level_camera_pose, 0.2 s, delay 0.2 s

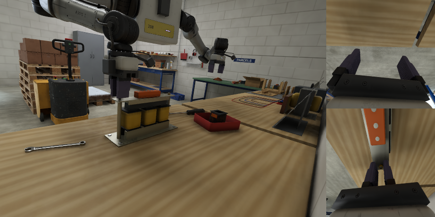R -118 101 476, 0 100 0, 77 0 -64, 17. L 362 24 1137, 0 100 0, -81 0 -58, 94. Base. Camera 252, 3 27 96, 100 -10 0
R471525369500600500577500436017 L590506534500600500419500442094 B500500500

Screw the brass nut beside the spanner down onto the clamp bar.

R471526369500600500596500528017
